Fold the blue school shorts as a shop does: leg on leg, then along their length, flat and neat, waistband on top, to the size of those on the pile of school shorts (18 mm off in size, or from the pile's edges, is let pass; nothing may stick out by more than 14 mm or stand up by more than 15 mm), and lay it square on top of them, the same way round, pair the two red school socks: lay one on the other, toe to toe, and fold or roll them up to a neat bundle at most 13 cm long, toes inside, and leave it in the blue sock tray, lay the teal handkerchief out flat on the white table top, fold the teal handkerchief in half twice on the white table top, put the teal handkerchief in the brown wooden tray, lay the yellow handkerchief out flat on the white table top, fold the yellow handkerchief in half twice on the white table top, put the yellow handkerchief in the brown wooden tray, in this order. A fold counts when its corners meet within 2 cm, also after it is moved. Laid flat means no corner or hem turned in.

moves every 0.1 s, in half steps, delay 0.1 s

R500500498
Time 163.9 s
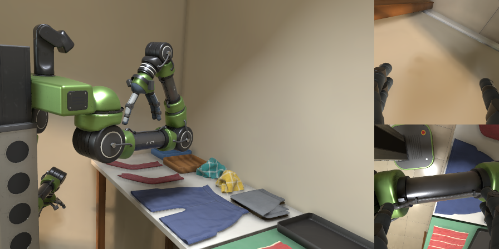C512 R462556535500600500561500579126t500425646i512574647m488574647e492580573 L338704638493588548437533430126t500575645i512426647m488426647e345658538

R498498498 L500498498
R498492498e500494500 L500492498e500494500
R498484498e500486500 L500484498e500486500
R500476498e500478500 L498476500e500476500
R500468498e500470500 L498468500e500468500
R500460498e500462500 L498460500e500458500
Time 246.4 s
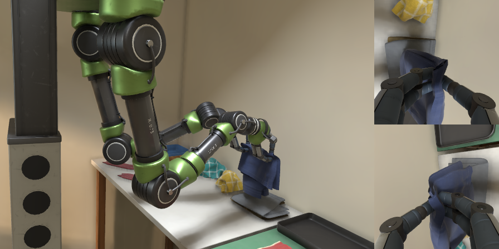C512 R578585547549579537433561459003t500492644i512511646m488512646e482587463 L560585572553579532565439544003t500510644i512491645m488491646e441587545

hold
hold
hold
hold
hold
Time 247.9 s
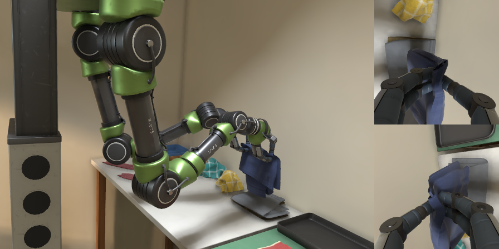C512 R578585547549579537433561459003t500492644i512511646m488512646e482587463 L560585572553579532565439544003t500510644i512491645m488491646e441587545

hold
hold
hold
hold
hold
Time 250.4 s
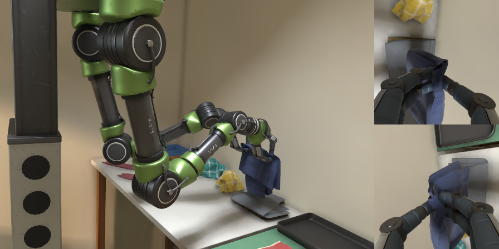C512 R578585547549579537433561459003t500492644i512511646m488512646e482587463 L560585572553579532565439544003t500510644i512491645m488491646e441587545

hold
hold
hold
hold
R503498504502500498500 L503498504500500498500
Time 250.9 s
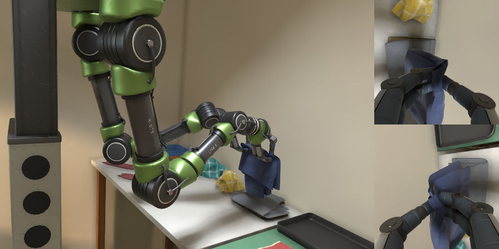C512 R578585547549579537433561459003t500492644i512511646m488512646e482587463 L560585572553579532565439544003t500510644i512491645m488491646e441587545

R509498507 L509498509501500496500
R518498513503500495500 L519498515503500493500
R523498519505500493500 L524500523505500493500
R528500522505500491500 L528500524505500493500
R530498524507500491500 L530498526505500491500
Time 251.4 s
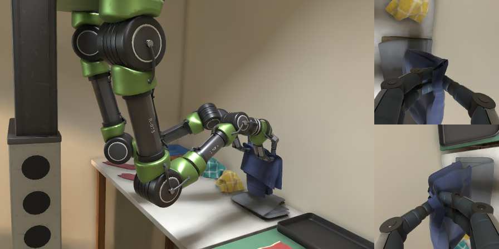C512 R580585549551577538434563459003t500492644i512511646m488512646e484586464 L563585574555577533564436543003t500510644i512491645m488491646e442587546

R530498522507500491500 L530498524505500491500
R530498522507500491500 L530498524507500491500
R530498522505500491500 L530498524507500491500
R530498522505502491500 L532498523507500491500
R531500520505502493500 L532500523505500491500
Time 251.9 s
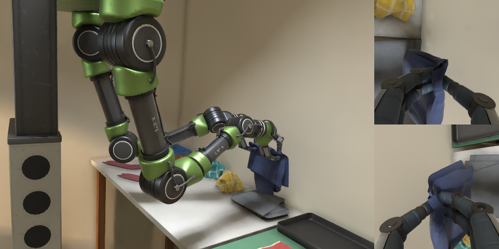C512 R587585554556572541438569462003t500491644i512511646m488512646e487585467 L570585580559572536560431541003t500510644i512491645m488491646e446585547

R532500522505500493500 L532500523505500493500
R532502522505500493500 L532502522503500493500
R532502522505500493500 L532502522503500493500
R532502522505500493500 L530504522503500493500
R531504520505500493500 L530504522505500493500
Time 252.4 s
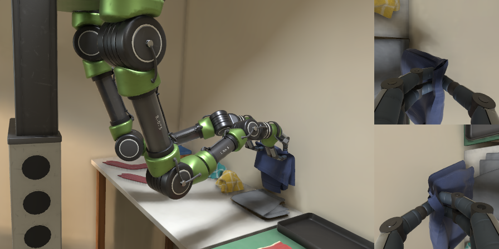C512 R595585559559568543441573465003t500491644i512511646m488511646e491583471 L578586585563568538556427539003t500510644i512491645m488491646e450584548

R531506520505500493500 L530504522505500493500
R531508520505500493500 L532508522505500493500
R531508520505500493500 L532508522505500493500
R529508520503500493500 L529510520503500493500
R525510516503500495500 L523510517503500495500
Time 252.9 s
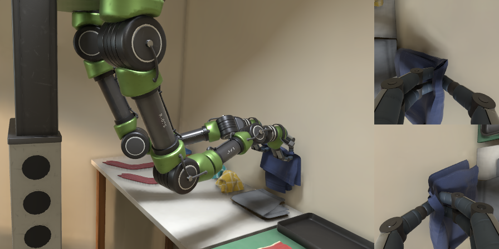C512 R602587564562564545445577467003t500491644i512511646m488511646e495581474 L585587590566564540553423536003t500510644i512491645m488491646e455582550

R518508511503500495500 L516510512503500495500
R509506505 L509506507
hold
hold
hold
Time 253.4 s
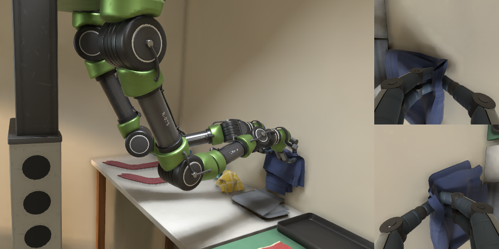C512 R606589566564562546447579469003t500491644i512511646m488511646e498579476 L589589592567562541551421535003t500510644i512491645m488491646e458580551

hold
hold
hold
hold
hold
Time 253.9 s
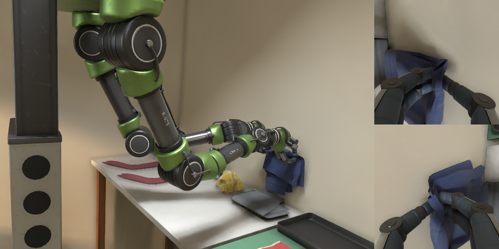C512 R606589566564562546447579469003t500491644i512511646m488511646e498579476 L589589592567562541551421535003t500510644i512491645m488491646e458580551

hold
hold
hold
R500502498 L496502501
R498508498 L496508501
R498516498 L496516501
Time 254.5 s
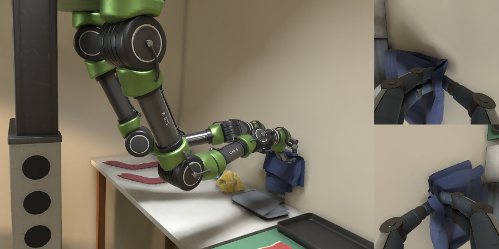C512 R606590566564562546447579469003t500491644i512511646m488511646e498579476 L589590592567562541551421535003t500510644i512491645m488491646e458580551

R495522497 L496522499
R495526495 L493524497
R491526493 L491524493
R489522492 L487524492
R484520490 L484522490
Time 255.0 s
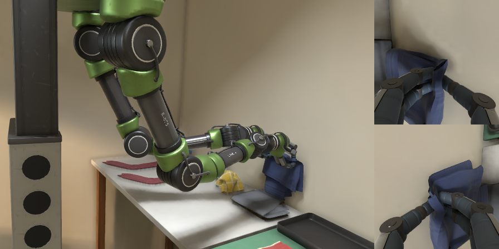C512 R605595566564561546447579469003t500491644i512511646m488511646e497580476 L589595592567562541551421535003t500510644i512491645m488491646e457581551

R484520488 L482520491
R482518487 L482518489
R482518487 L480518489
R481518485 L480518487
R482516487 L480516489
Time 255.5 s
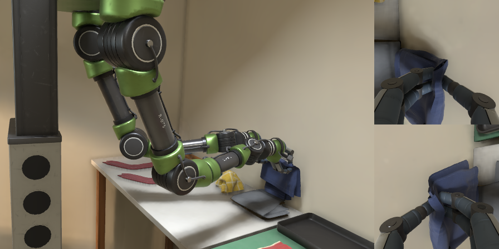C512 R602600564564562546447579469003t500492644i512511646m488511646e494581473 L585600590567562541551421535003t500510644i512491645m488491646e453582550

R482516487 L480518489
R480518487 L480518489
R480518487 L480518489
R480518487 L480518489
R482516487 L480518489
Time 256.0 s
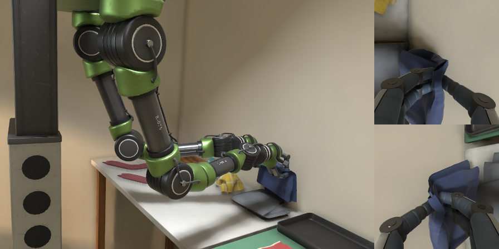C512 R598604561564562546447579469003t500492644i512511646m488511646e491583470 L582604587567562541551421535003t500510644i512491645m488491646e449584549

R484512488 L482514491
R488510490 L487510492
hold
hold
hold
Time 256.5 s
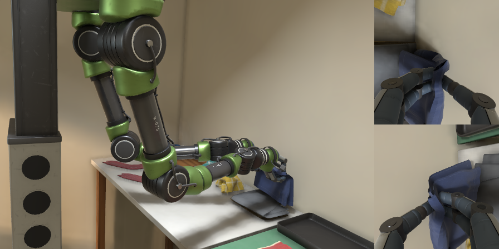C512 R596607559564561546447579469003t500491644i512511646m488511646e488585468 L579607585567562541551421535003t500510644i512491645m488491646e446585548

hold
hold
R498496498
hold
hold
